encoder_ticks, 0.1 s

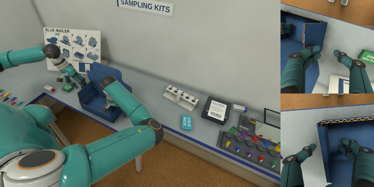R joints 68 37 -60 100 62 -94 -19, 451 -89 22, 7 -3 -100, 0 100 -3, 63, tips 0 -39 145, 12 45 147, -12 38 147. L joints 60 60 -44 115 78 -85 -16, 447 170 110, 12 -24 -96, -21 94 -26, 33, tips 0 26 146, 12 -25 146, -12 -24 147. Torso joints 471. Base. Camera 63 -462 724, 59 35 -72, 50 -87 -1
2821,2474,1365,3186,2755,973,1827,63,0,-39,145,12,45,147,-12,38,147,2735,2735,1549,3351,2936,1085,1865,33,0,26,146,12,-25,146,-12,-24,147,471,0,0,2048

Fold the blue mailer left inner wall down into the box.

2821,2471,1351,3180,2742,966,1829,47,0,-39,145,12,30,147,-12,38,147,2796,2701,1505,3341,2903,1035,1793,34,0,26,146,12,-26,147,-12,-25,147,470,0,0,2048
